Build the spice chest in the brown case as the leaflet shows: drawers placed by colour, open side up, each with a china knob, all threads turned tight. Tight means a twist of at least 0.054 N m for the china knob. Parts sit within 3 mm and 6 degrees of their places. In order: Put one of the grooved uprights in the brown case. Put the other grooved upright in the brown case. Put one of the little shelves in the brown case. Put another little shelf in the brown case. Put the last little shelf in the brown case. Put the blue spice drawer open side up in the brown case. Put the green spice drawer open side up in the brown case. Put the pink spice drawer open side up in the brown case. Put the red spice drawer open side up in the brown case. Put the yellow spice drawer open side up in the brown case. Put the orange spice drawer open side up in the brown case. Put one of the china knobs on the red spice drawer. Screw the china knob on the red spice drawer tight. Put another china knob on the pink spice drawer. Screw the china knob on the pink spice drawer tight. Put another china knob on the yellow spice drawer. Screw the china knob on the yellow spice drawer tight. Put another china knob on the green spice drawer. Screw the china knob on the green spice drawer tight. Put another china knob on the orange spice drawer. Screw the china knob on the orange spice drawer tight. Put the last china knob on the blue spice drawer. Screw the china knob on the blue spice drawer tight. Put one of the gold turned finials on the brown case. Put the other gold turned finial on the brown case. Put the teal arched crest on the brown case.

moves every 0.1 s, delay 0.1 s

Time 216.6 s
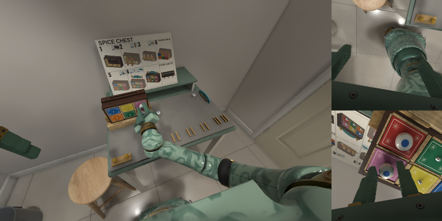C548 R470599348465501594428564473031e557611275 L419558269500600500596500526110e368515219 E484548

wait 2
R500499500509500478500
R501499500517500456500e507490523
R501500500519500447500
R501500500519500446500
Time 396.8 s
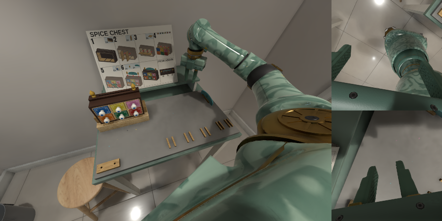C548 R533586380500600499586500448030e585553334 L413558233500600499580500560110e381518170 E463549

R543520520501467499500
R543522521500467500500
R539523520500469500500
R533522517501473499500
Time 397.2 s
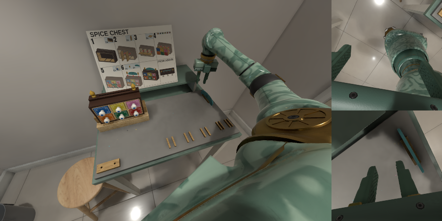C548 R554596390499600499600501501030e589559330 L413558233500600499580500560110e381518170 E463549

R523520511501479499500
R513516506500484500500
R505509502500491500500
hold
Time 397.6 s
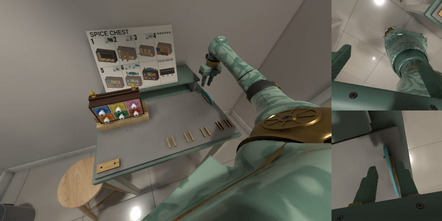C548 R563604394500600499596501529030e589565329 L413558233500600499580500560110e381518170 E463549

R499500500
hold
R500501498
R502509490501500500500
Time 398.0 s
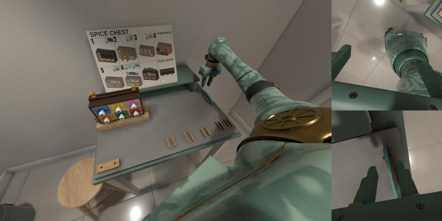C548 R562605394500600500595500530030e588565329 L413558233500600499580500560110e381518170 E463549

R505517483e517509485
R505520485e512512486
R503521491500500499500
R501521496
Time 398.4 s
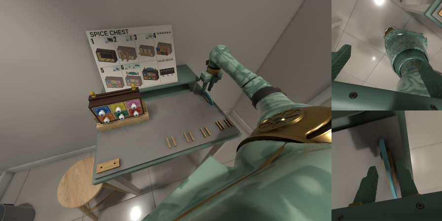C548 R564611389500600501595500530030e593568324 L413558233500600499580500560110e381518170 E463549

R500519498
R500511500
R500504500
hold
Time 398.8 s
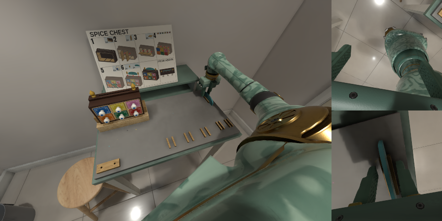C548 R564618388501600500595499530030e593572322 L413558233500600499580500560110e381518170 E463549

hold
R500499500500500500470
hold
hold
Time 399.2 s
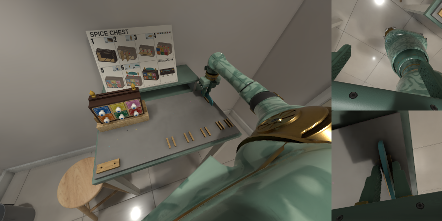C548 R564618388501600501595499530006e593572322 L413558233500600499580500560110e381518170 E463549

R500500499
hold
hold
R498490498
R494480496500502500500
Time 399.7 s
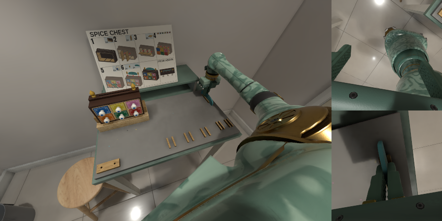C548 R564618388501600501595499530005e593572322 L413558233500600499580500560110e381518170 E463549

R481474489500507501500
R467473481500513502500
R455471476500517501500
R448470473499519501500
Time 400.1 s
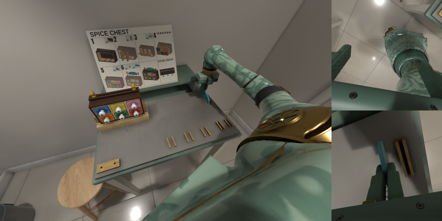C548 R554608383501600501599499517005e595567323 L413558233500600499580500560110e382518170 E463549

R445468473499521502500
R444467473499522502500
R442467474499523502500
R441467476499524502500
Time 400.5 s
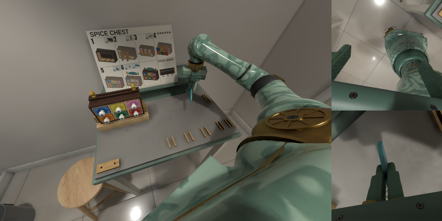C548 R531594371500600501599500486005e590560330 L413558233500600499580501560110e381518170 E463549

R442468478499523502500
R441467478498523502500
R440467479498524503500
R439467480499524502500
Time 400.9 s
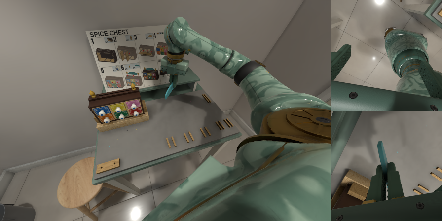C548 R506581362498600499588501453005e574552339 L413558233500600499580501560110e381518170 E463549

R440469481499523502500
R439470481499523502500
R439473483498523502500
R439476484498522502500
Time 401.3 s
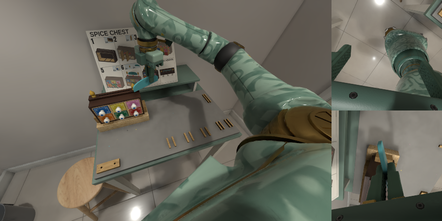C548 R481568354496600499567502426005e553540344 L413558233500600499580501560110e381518170 E463549

R441483486499521502500
R445491488499519502500
R456503491499516502500
R468515494500512502500
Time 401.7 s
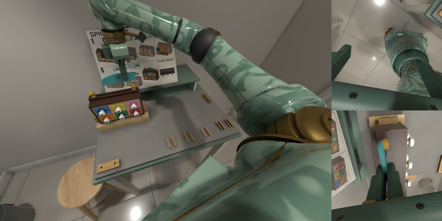C548 R457563349494600497543500410005e531530341 L413558233500600499580501560110e382518170 E463549

R481523497500509502500
R490525499499507501500e493519499
R497517500499504501500e498515500
hold
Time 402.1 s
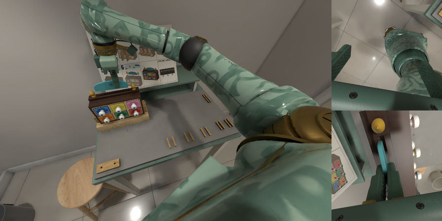C548 R449571348493600497531500405005e523535339 L413558233500600499580500560110e382518170 E463549

hold
R501500499
hold
R502501499500501499500
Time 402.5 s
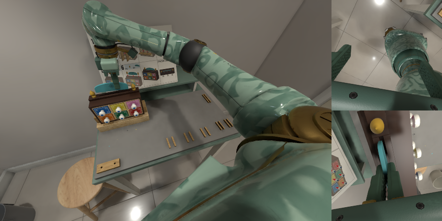C548 R449572348492600497531500405005e523537339 L413558233500600499580500560110e381518170 E463549

R503501498
R503504498
R501507499
R501507500
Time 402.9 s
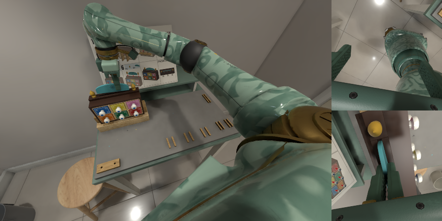C548 R450573347493600498530500404005e523537340 L413558233500600499580500560110e381518170 E463549

R502505501500500499500
R502506501500500498500
R502506501501500496500
R502507501501500496500
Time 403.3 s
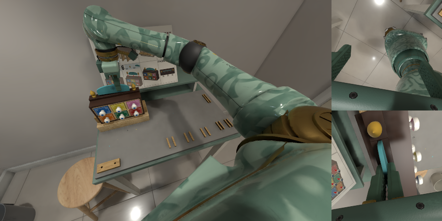C548 R450575348496600498530499405005e523537340 L413558233500600499580500560110e382518170 E463549

R501506501501500496500
hold
hold
hold
R501501501500501501500
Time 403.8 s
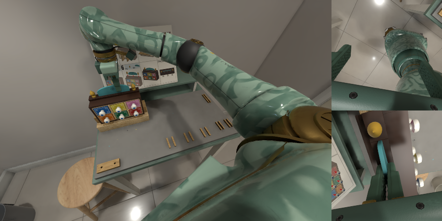C548 R450575348499600499530499405005e521536339 L413558233500600499580500560110e381518170 E463549

R501496500500501503500
R501492500499500504500
R500489500498500505500
R500492499
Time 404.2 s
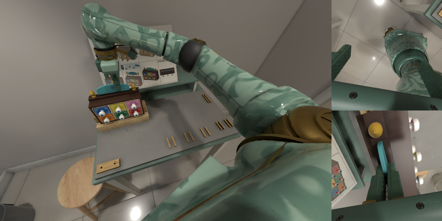C549 R450574347496600498529500404005e523536339 L413558233500600499580500560110e382518170 E463549

hold
R500499500
hold
R500500500
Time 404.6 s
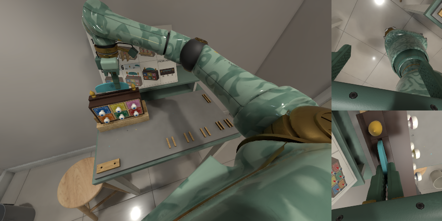C548 R450572347493600497529499404005e523536340 L413558233500600499580500560110e382518170 E463549

R500504500
R501507500500499500500
R501508500
R501506500
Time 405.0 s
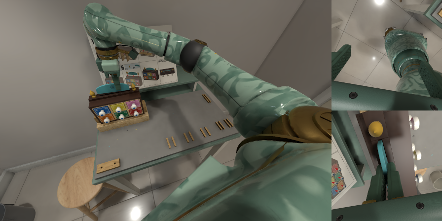C548 R450574348493600497530499405005e523537340 L413558233500600499580500560110e382518170 E463549

R501504500501500499500
R502503500501500498500
R502502500501500497500
R502502500501500497500
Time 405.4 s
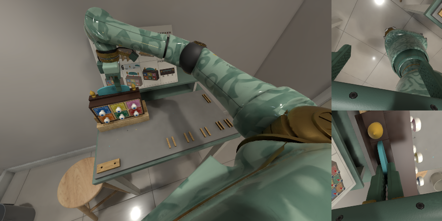C548 R450576348494600498530500405005e523538340 L413558233500600499580500560110e382518170 E463549

R501502500502500496500
R501502500502500496500
R502501500501500497500
hold
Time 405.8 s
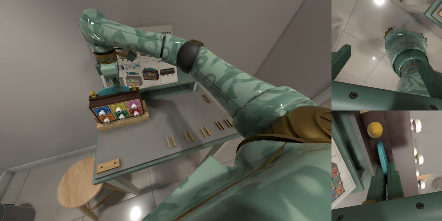C548 R450576348500600500530500405005e521537339 L413558233500600499580500560110e382518170 E463549

R502500501
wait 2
R502503500
R501505500
hold
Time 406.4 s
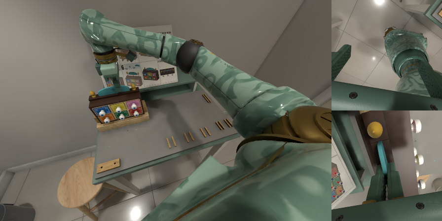C548 R450577348500600500530500405005e521537339 L413558233500600499580500560110e382518170 E463549

hold
hold
R502501500500500499517
hold
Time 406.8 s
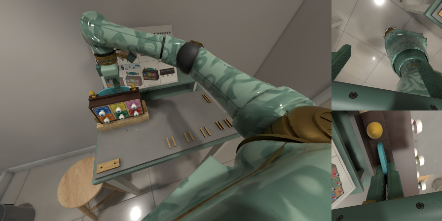C548 R450577348500600500530500405005e521538339 L413558233500600499580500560110e382518170 E463549

R501501500
hold
R500497499
R501486500
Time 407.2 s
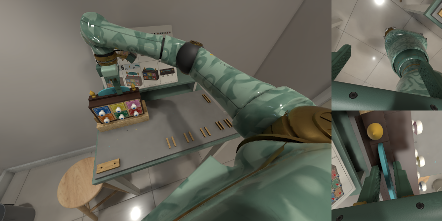C548 R450578348500600500530500405022e521538339 L413558233500600499580500560110e381518170 E463549

R502475500
R508473499
R518478497500500500538
R535483497
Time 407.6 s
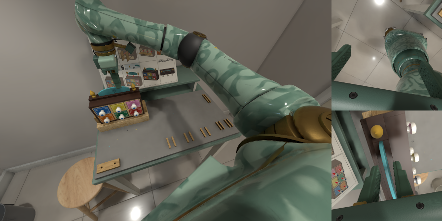C548 R453569347500600500530500405022e521532339 L413558233500600499580500560110e382518170 E463549

R550486496
R560487495
R563489495e559498507
R559492495e556498502
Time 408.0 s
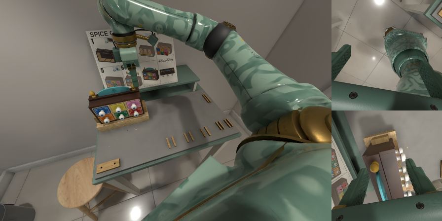C548 R474563346500600501530501405060e540527343 L413558233500600499580500560110e381518170 E463548

R551494496e549497498
R541495496
R530497497
R516498498
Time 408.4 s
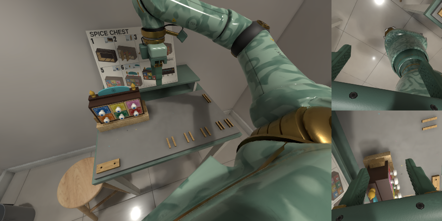C548 R494560344500600500530500405060e561527343 L413558233500600499580500560110e381518170 E463549

hold
hold
hold
hold
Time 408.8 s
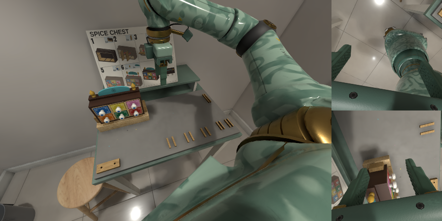C548 R496560344501600500530500405060e565526342 L413558233500600499580500560110e382518170 E463549

hold
hold
hold
hold
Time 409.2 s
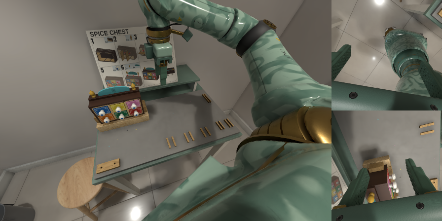C548 R496560344501600500530499405060e565526342 L413558233500600499580500560110e382518170 E463549

hold
hold
hold
hold
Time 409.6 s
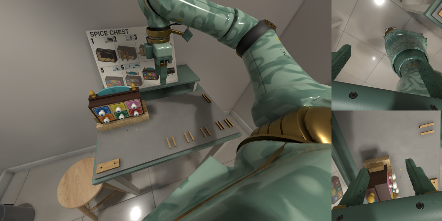C548 R496560344501600500530499405060e565526342 L413558233500600499580500560110e382518170 E463549

done
